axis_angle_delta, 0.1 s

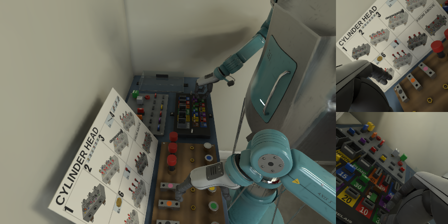R 277 -310 37, 9 -1 -100, 99 -10 9, 4, tips 15 33 124, 16 61 125, 7 43 69. L 306 274 147, -3 0 -100, -100 0 3, 96, tips 15 12 123, 21 -106 124, 4 -106 125. Base. Camera 374 547 647, 6 -76 -64, -100 -8 0

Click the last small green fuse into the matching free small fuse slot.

right position: 0.0 0.0 0.1; gripper: 0.4; thumb: 0.0 0.0 0.0; index: -0.1 -0.1 0.0; middle: 0.0 0.0 0.3
left position: 0.0 0.0 0.0
